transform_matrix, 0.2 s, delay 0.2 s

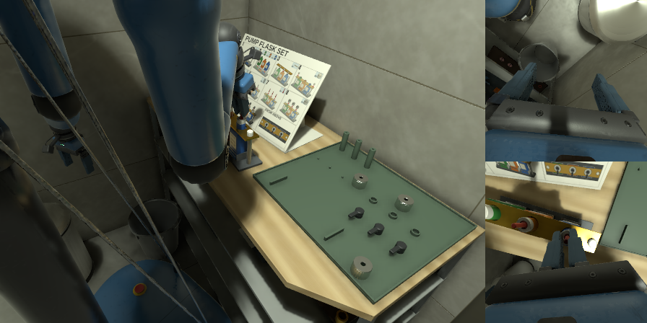R 469 17 889, 34 3 -94, 10 -99 0, 14. L 144 510 607, 0 0 -100, -30 95 0, 94. Base. Camera -111 -480 1290, 61 51 -61, 66 -75 2
right matrix: 0.933 0.104 0.344 0.469 0.099 -0.995 0.032 0.017 0.346 0.004 -0.938 0.889; gripper: 0.014
left matrix: -0.954 -0.298 0.000 0.144 -0.298 0.954 -0.001 0.510 0.001 -0.001 -1.000 0.607; gripper: 0.094
base: 0.000 0.000 0.000

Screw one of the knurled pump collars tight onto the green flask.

right matrix: 0.933 0.104 0.344 0.470 0.099 -0.995 0.032 0.017 0.345 0.004 -0.938 0.905; gripper: 0.018
